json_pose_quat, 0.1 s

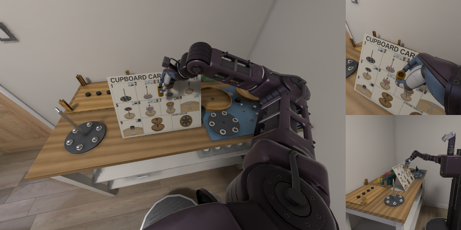R 491 -168 246, 11 49 -87, 98 -22 0, 9, tips 13 24 104, 13 53 105, 5 38 53, -9 35 47, -18 35 43. Base. Head -26 49. Camera 121 -38 527, 59 -29 -75, -45 -90 0
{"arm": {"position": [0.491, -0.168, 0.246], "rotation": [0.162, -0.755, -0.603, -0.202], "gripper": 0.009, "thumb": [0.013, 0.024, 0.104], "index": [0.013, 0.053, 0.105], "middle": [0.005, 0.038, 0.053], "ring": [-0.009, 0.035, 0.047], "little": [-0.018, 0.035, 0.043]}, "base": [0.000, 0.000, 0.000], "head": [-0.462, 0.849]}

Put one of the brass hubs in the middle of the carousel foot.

{"arm": {"position": [0.510, -0.111, 0.251], "rotation": [0.175, -0.716, -0.648, -0.192], "gripper": 0.000, "thumb": [0.014, 0.039, 0.100], "index": [0.016, 0.038, 0.100], "ring": [-0.009, 0.035, 0.048]}}
